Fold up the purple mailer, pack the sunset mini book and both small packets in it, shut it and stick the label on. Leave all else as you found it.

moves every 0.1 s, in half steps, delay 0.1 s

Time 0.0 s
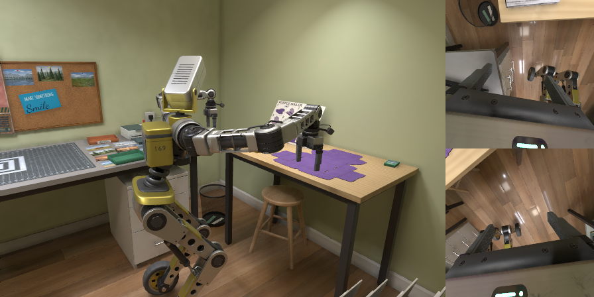C516 R587597523500600500534500406110e538555472 L485596692500600500534500406110e414551684

hold
R500494500 L500494500
R500482500e500482500 L500482500e500482500
R500466500e500464500 L500466500e500466500
R500452500e500456500 L500454500e500454500
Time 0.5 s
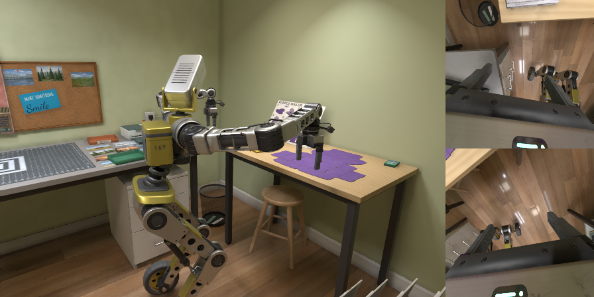C516 R588594523500600500534500406110e538554472 L485593692500600500534500406110e414549684

R500446500e501454502 L500446500e502450499
R500450500e501454502 L500448500e500452500
R500456500e500454500 L500454500e500454500
R500458500e500456500 L500458500e500456500
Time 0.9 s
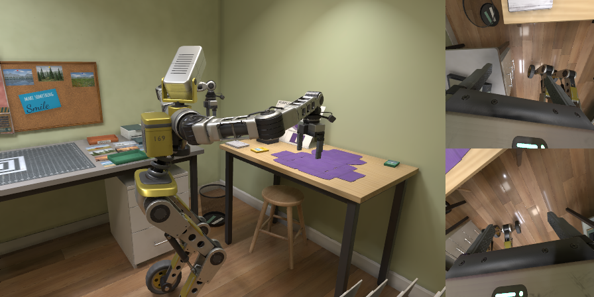C516 R587583523500600500534500406110e538544472 L485582692500600500534500406110e414539684

R500460500e499458498 L500462500e500458500
R500470500e499462498 L500472500e499466503
hold
L500498500
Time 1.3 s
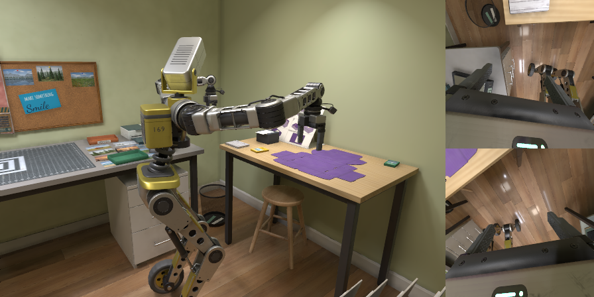C516 R588576523500600500535500406110e538535472 L485575692500600500534500406110e414530684

hold
hold
hold
hold
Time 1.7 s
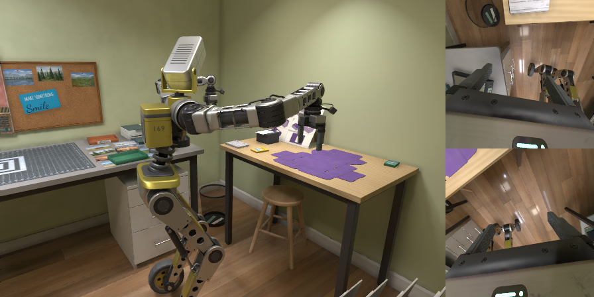C516 R588576523500600500534500406110e538534472 L485575692500600500534500406110e414530684

B501500493
B504500482
B507500468
R501500497 L504500499 B509500456
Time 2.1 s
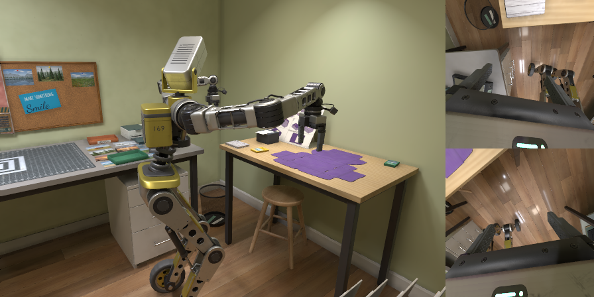C516 R587576518500600500531500405110e536534470 L491575691500600500531500405110e418530685

R499500496 B511499445
L502498499 B512499436
B514499429
L502500499 B515499425
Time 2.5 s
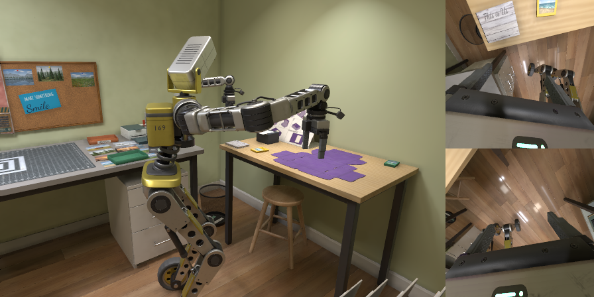C516 R582576495500600500515500401110e525534458 L517575682500600500514500401110e442529689

R500500500 B515499423
B515499424
B514499427
B513499432
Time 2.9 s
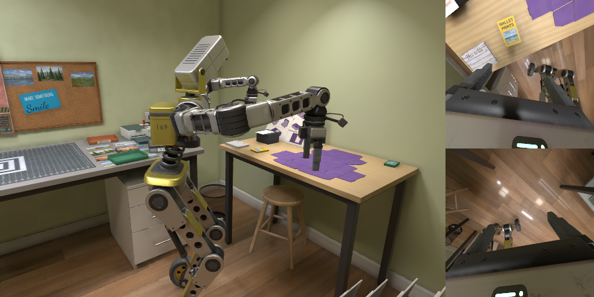C516 R571576467500600500492500400110e507534444 L550575664500600500492500400110e478529688

B512499439
B510500449
B508500460
R501498502 L499500503 B505500472
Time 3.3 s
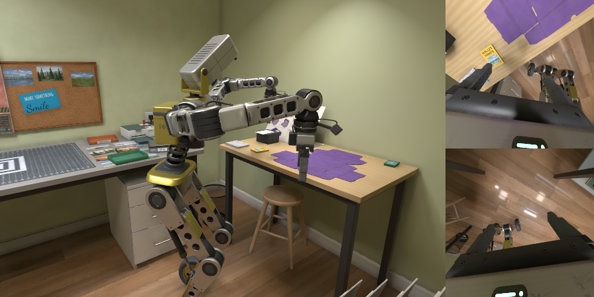C516 R558576448500600500475500403110e490534436 L571575646500600500475500403110e506529681

B503500486
R503500503 L497500503 B504500497
B511500502
B522500504
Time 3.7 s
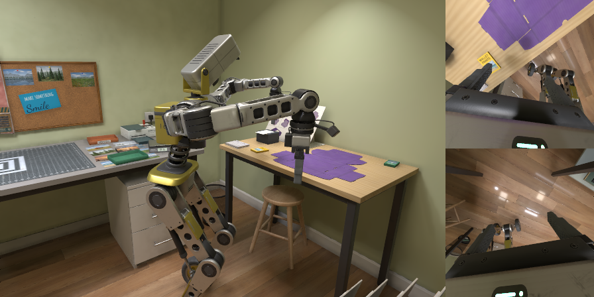C516 R556576445500600500472500404110e485534434 L575575642500600500471500404110e514530678

B534500505
R501502497 B545500506
B553500507
B559500508
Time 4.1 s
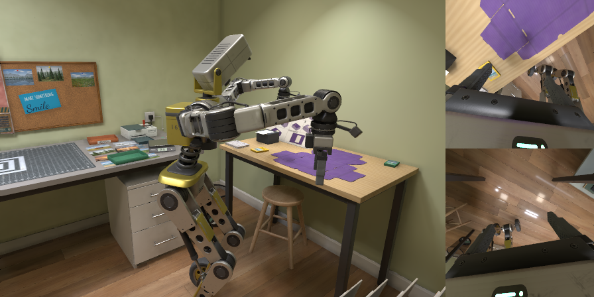C516 R572576442500600500473500404110e500534431 L589575639500600500473500404110e524530675

B564501508
B567501509
B568501509
B566500509
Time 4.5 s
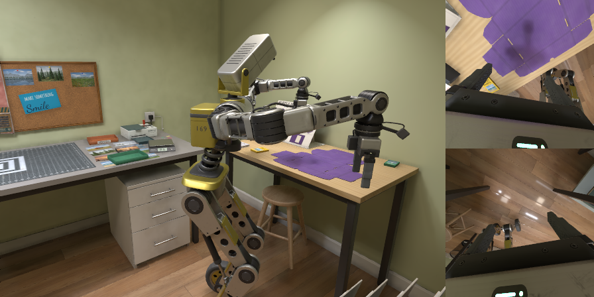C516 R602576437500600500475500403110e529534424 L614575635500600500475500403110e547530669

B563500509
B557500508
B550501507
B542501506
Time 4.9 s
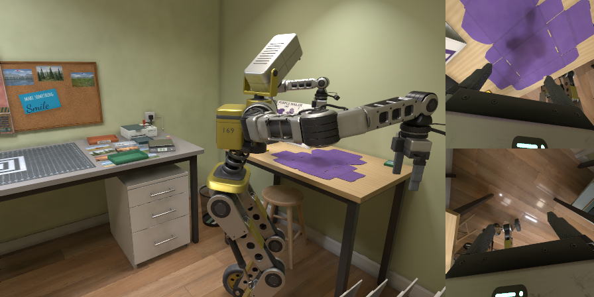C516 R633576433500600500478500402110e564534418 L639575631500600500478500402110e575530663

B532500505
B521500503
L497498499 B509500501
hold
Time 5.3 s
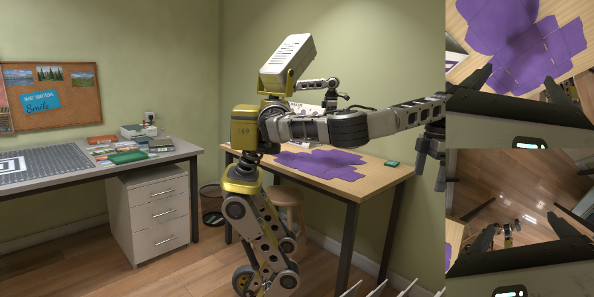C516 R644576432500600500479500402110e574534416 L648575630500600500479500402110e583530662

hold
hold
hold
hold
hold
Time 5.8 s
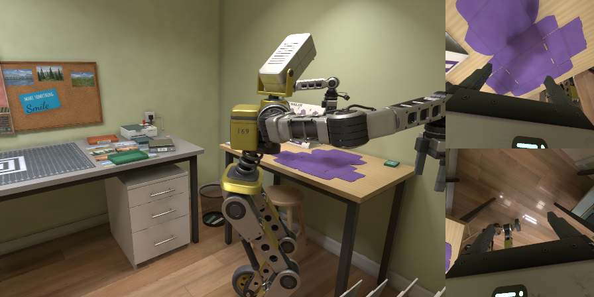C516 R643576432500600500479500402110e574534416 L648575630500600500479500402110e583530662

B500500501
B500500507
B500500517
B500500528
R501500502 L499500503 B500500537
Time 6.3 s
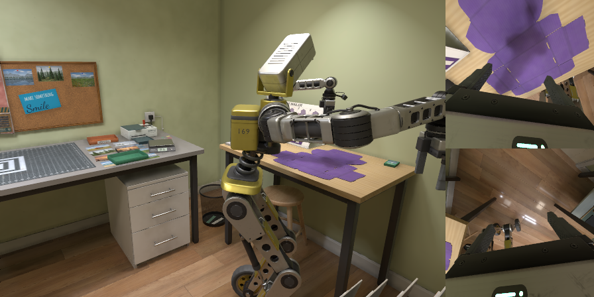C516 R647576435500600500482500402110e577534417 L645575634500600500482500402110e580530662

R501500502 B499500546
B499500554
R501500502 B499500561
B500500568
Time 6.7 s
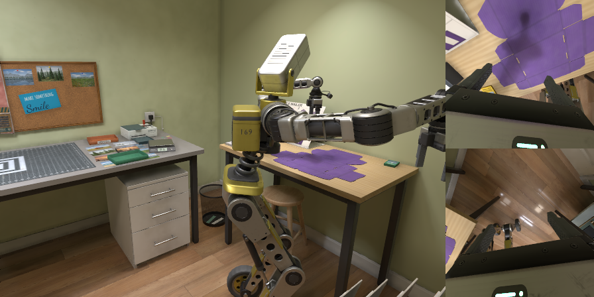C516 R660576452500600500497500400110e593534423 L629575648500600500496500400110e564530666

R501500502 L498500501 B500500573
B500500577
B499500580
B499500582
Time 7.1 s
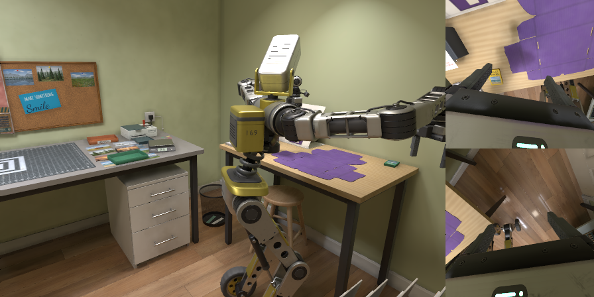C516 R677576480500600500519500402110e617534436 L603575664500600500518500402110e536531668

B499500582
B500500581
B500500579
B499500575
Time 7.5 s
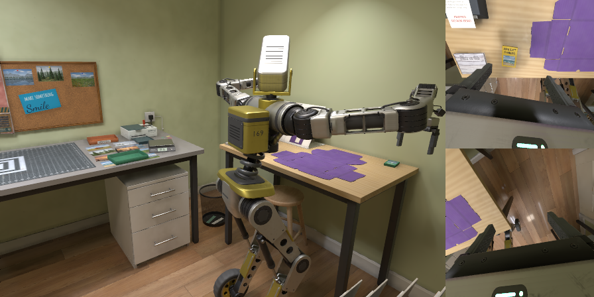C516 R687576515500600500542500409110e639534457 L571575675500600500542500409110e504531663

B499500570
B499500564
R502500499 B500500558
B500500550
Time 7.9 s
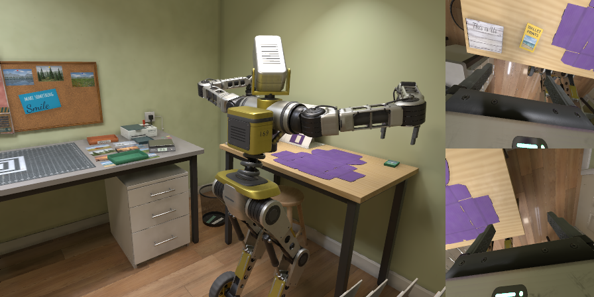C516 R688576544500600500559500420110e654534480 L543575678500600500559500419110e479531652

B500500541
L502500499 B500500531
R499500498 B500500521
R501500497 L503500501 B500500511
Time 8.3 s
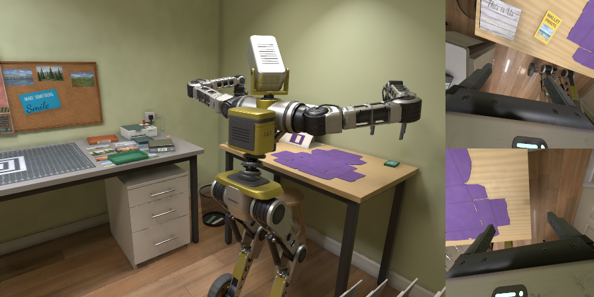C516 R687576561500600500568500427110e661534494 L527575677500600500568500427110e465530643

R501500496
R501500497
hold
hold
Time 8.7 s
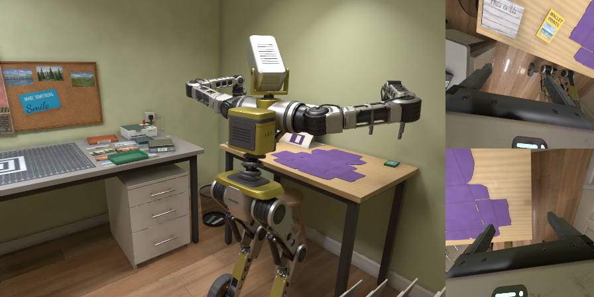C516 R687576562500600500569500427110e661534496 L526575677500600500569500427110e463530642

hold
R478516510511526515500 L539498478499518477500e492530501
R456530521522552533500 L582496455497538454500e485546499
R450532525524564540500 L609498442495546442500
R450524525521564544500 L619504439493546441500
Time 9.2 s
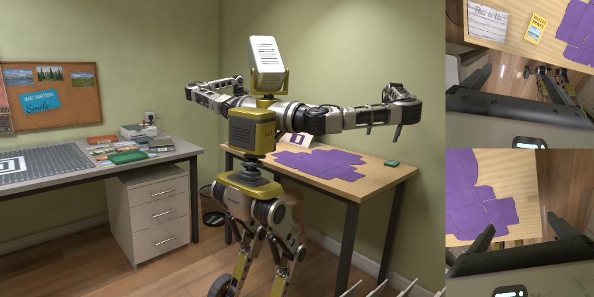C516 R682579564490599509554513417110e661537494 L534575673516599498558489419110e462535642

R450520527518564547500 L627510434486546441500
R453518529514564548500 L633514430485546444500
R459514529508562548500 L630516429486544452500
R463512527506558549500 L623514427490542463500
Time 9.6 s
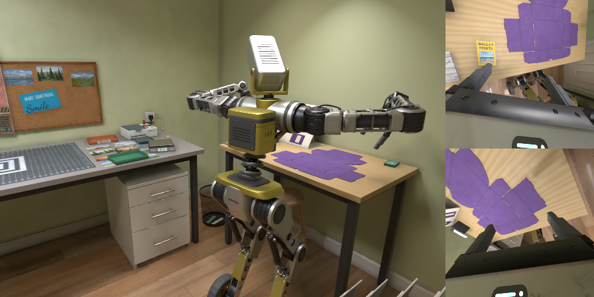C516 R672584570468589532502534406110e660543487 L560577659551583479518465408110e467550647

R465510527505558551500 L619516422498544475500
R465508529501558554500 L617520416506548487500
R470504529498558556500 L608530415518550502500
R472504529496556556500e493508479 L597542419530552513500
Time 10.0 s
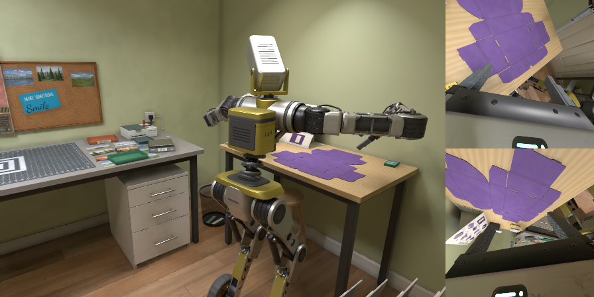C516 R664586576455573552450528418110e659547482 L586580642555572458480463409110e492574655

R474504528496554558500e494504481 L579550427541554520500
R476504529495554559500 L561554437548552522500
R480504528493552559500 L543558452551550525500
R481502525491550560500 L528558465553550524500e595454493
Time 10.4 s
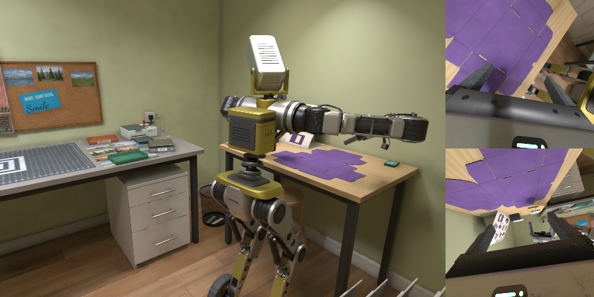C516 R659587583453555569416496446110e657549479 L603591626528589464448482416110e524575656

R484504527489548563500 L516558480553550524500e577434497
R486502526489548563500 L508554491548546524500e565438493
R487504525490548565500 L503536497531530517500e543468490
R489506523488546565500 L500514500e517490494
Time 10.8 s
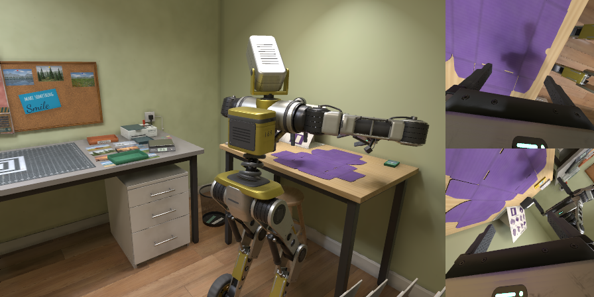C516 R655588589459540582414453480110e656551476 L607603621503600495422499437110e542564654

R491506522488544565500 Le500500500
R491504522488544565500 L498500501499500498500
R492506520488544565500
R493508517488542565500
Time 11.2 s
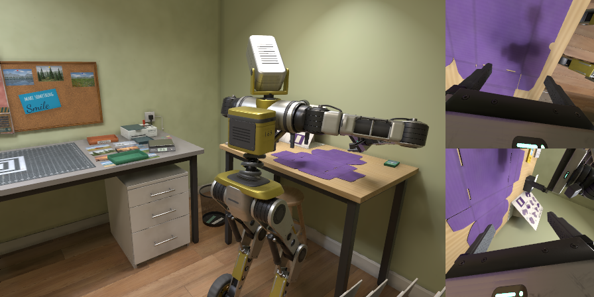C516 R653589593471530591445417510110e656552475 L607604621500600500419500441110e544563653

R494510515486542566500
R494510515486542566500
R492512513486544564500
R492516509484544565500
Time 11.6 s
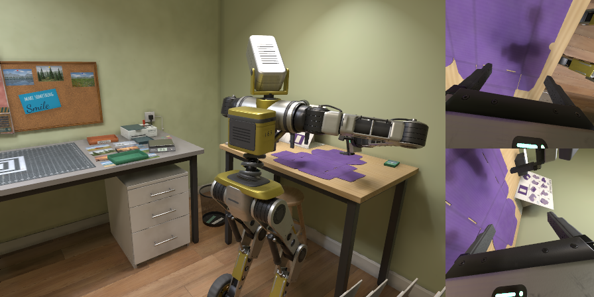C516 R652591597487528595497404528110e656552476 L607604621500600500419500441110e544563653

R491516505484544565500
R491518503481544563500
R487520500481544561500
R484522495478546560500
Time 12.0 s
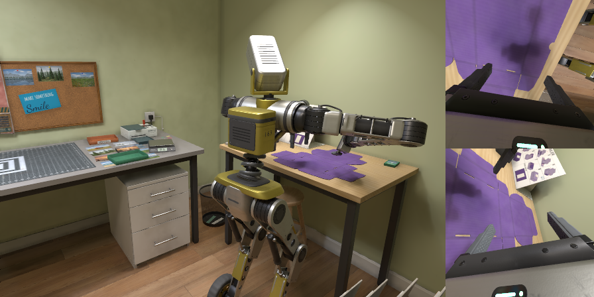C516 R650594598503538593551420531110e658552479 L607604621500600500419500441110e544563653

R480524490476548561500
R477522489476548559500
R475522483474550555500
R471522478472552554500
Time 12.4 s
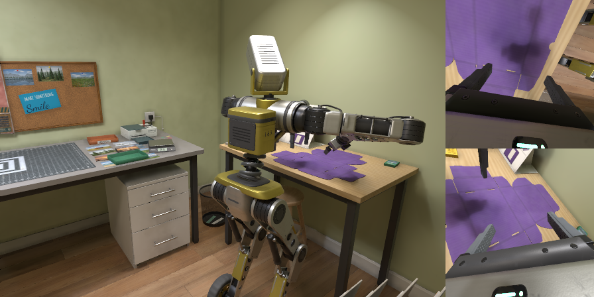C516 R645599597512556582588456517110e659552484 L607604621500600500419500441110e544563653

R468520473471554552500
R466520467470556548500
R462518462468558543500
R458516457467560539500
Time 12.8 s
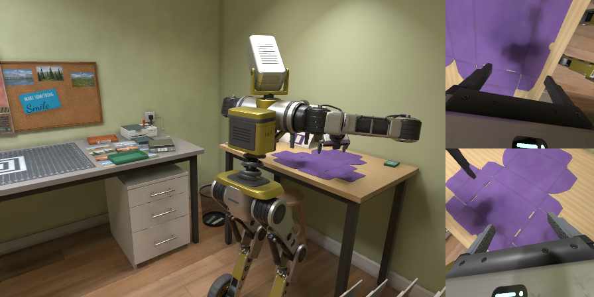C516 R639603591515577562598493484110e662552492 L607604621500600500419500441110e544563653

R454512452465562535500e507488559
R452508445464564531500
R450504439462564524500
R451498436461562515500
